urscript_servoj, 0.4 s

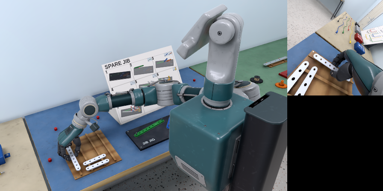R joints 70 1 -82 70 77 -55 -16, 530 241 830, 0 -1 -100, 17 98 -1, 15, tips 15 32 125, 24 62 125, 6 61 125, -10 40 60, -21 40 55. Torso joints 645. Base. Camera -286 535 1615, 65 -54 -53, -65 -76 -2
servoj([1.2259, 0.0154, -1.4252, 1.2149, 1.3518, -0.9549, -0.2734])
rq_move(216)
set_thumb([0.015, 0.032, 0.125])
set_index([0.024, 0.062, 0.125])
set_middle([0.006, 0.061, 0.125])
set_ring([-0.010, 0.040, 0.060])
set_little([-0.021, 0.040, 0.055])
set_torso([0.645])
set_base([0.000, 0.000, 0.0000])

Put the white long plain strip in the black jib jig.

servoj([1.3142, 0.1154, -1.4219, 1.4116, 1.2932, -1.0042, -0.0111])
rq_move(255)
set_thumb([0.016, 0.038, 0.123])
set_index([0.023, 0.059, 0.124])
set_middle([0.006, 0.059, 0.124])
set_ring([-0.010, 0.041, 0.059])
set_little([-0.021, 0.040, 0.054])
set_base([0.000, 0.000, -0.0001])
